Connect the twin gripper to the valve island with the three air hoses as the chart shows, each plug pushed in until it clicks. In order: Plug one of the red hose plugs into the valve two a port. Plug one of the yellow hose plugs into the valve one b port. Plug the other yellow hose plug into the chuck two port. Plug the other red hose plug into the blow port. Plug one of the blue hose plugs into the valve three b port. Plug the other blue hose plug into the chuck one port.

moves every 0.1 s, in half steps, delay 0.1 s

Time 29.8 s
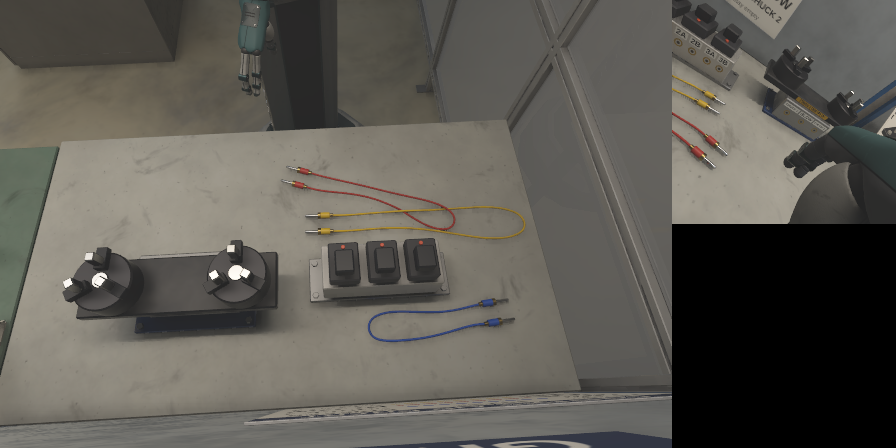C567 R463662408500600500472500404096t515488623i521606624m504606625e456532396

hold
Rm500498500
Ri498500500m500481499
Ri496500500m500456485
Ri495500500m501444462
Rm502457456
Ri498500500m502480467
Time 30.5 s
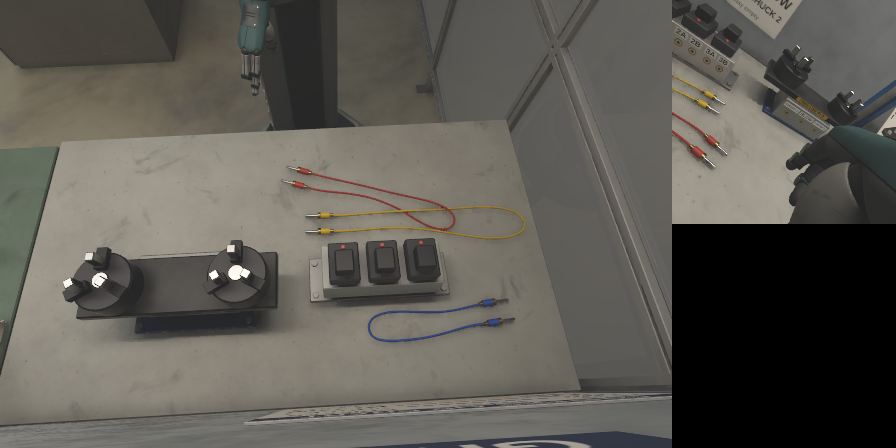C567 R463662408500600500472500404077t515488623i517605624m505554601e456532396

hold
Rm501498493
Rt500501500i499499500m500500495
R484500496500506500500t500511501i499489501
R460500490500514500500t500512501
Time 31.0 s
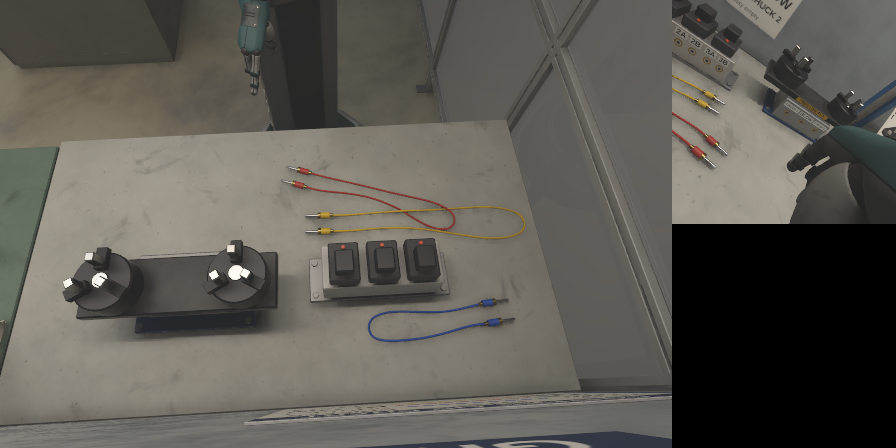C567 R463662408500600500472500404071t515488623i516605624m506543576e456532396

R436500486500522500500t500514499i500485496
R420498486500526500500t500512493i500487489
R408498489500528500500t500513486i501486483
R400500496500530500500t500511484i501489486
R397500509500532500500t501511488i501490492
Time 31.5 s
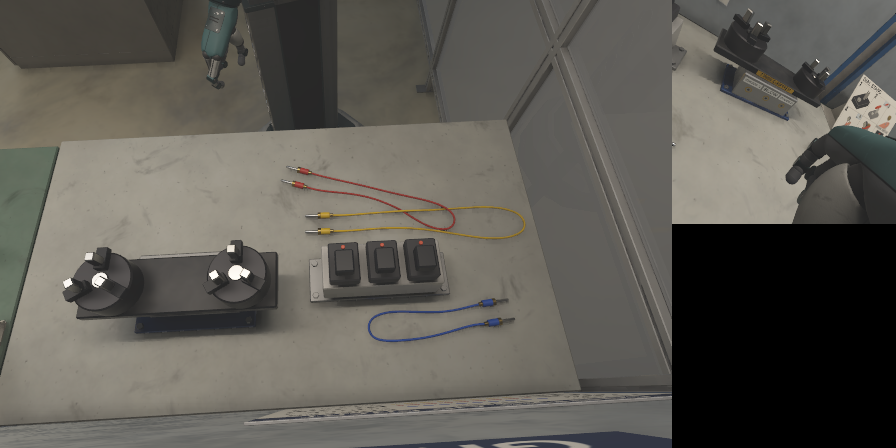C567 R443662404501600500451500413036t516511615i516580612m506544574e441527403

R400498522500532500500t500504496i500499500
R416498535501528502500t501511497i501493498m500500498
R433500545501526502500t500504499i500499500m500500501
R448500545501522502500t501508497i502491496m500500499
R459500540501518502500t501500500i500500501m500500501
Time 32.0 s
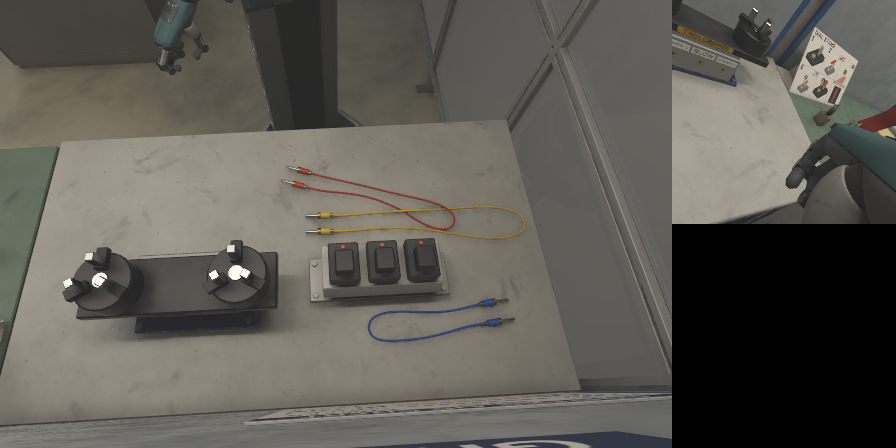C567 R423662410501600500431500428020t516522607i517571607m506544573e424524417

R472500528500512500500t500502499i501494499m500500499
Rt500497501i499503502m500500501
Rt500498501
Rt500498501
hold
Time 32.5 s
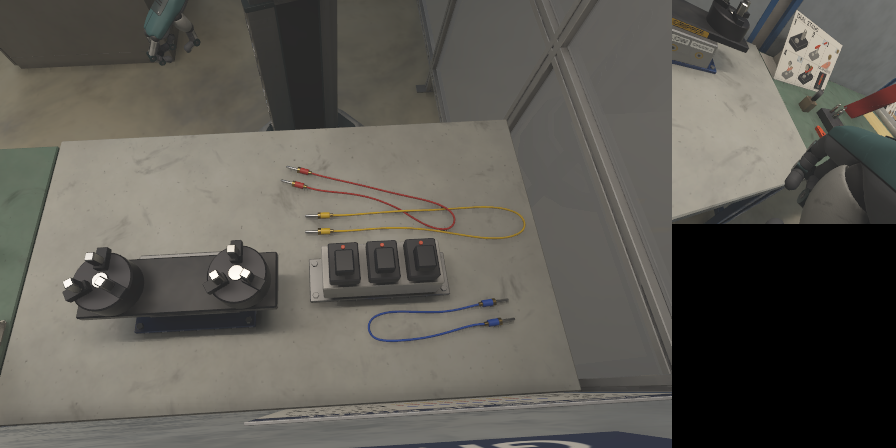C567 R417662416501600500424500435020t517522606i517571608m506544574e419524422

R499500502500500500500 B505500500
B518500500
B533500501
B545500501
R502502493 B551500501
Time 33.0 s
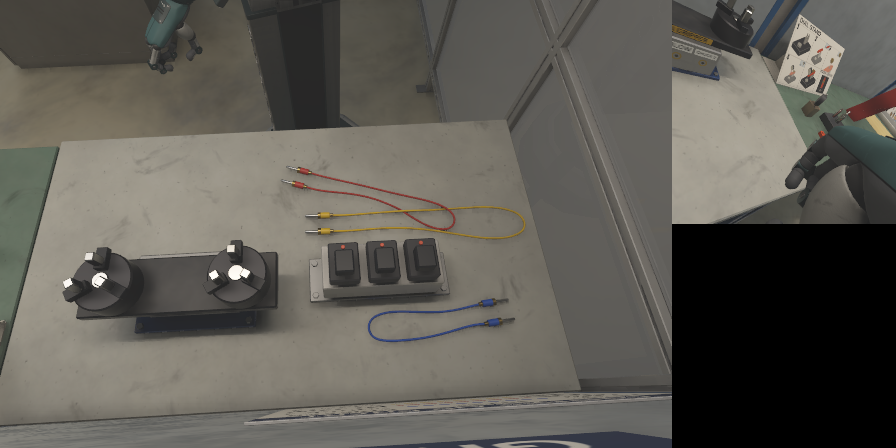C567 R420662407501600499424500435020t517522607i517571608m506544574e421524416

B549500501
B539500501
B524500501
hold
hold
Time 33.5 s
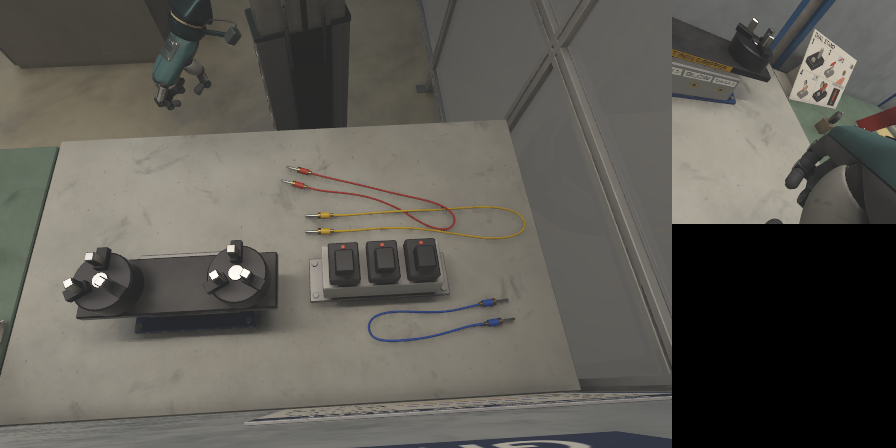C567 R427663387500600500424500435020t517522607i517571608m506544574e428524394

hold
hold
hold
R500502500
R499512502e500514500
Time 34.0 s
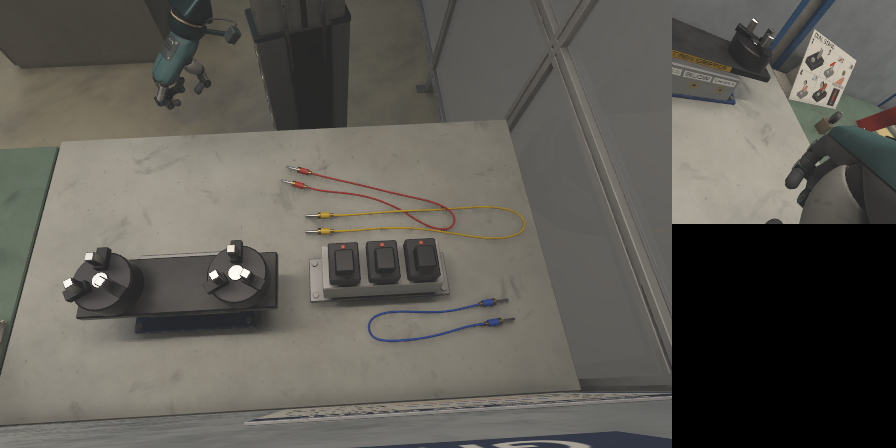C567 R426662387500600500424500435020t517522607i517571608m506544574e428524394

R500530500e500530500
R501546498e499546498
R500552500e498554499
R498550501e498550499
R498544501e500544500
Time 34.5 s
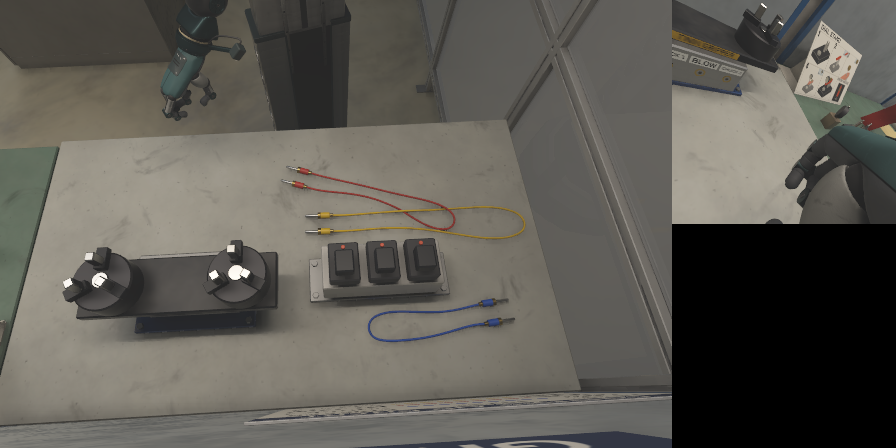C567 R426673388501600500424500435020t517522607i517571608m506544574e428534394

R500540500e500540500
R502532499e502532501
R500518500e505516503
hold
hold
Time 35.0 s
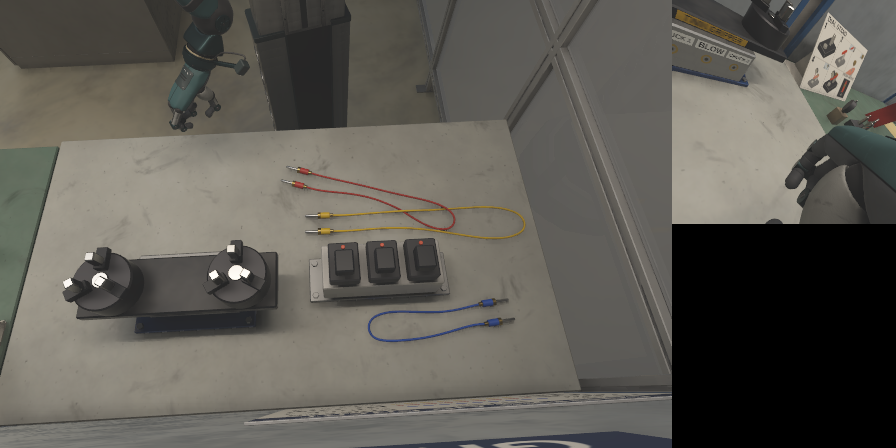C567 R426681388500600500424500435020t517522607i517571608m506544574e428543394

hold
hold
R527506493501490502500t500502500i500497500
R554512486502480501500t500503499i500497499m500500499
R576518480503472503500t501510497i502491496m500500497
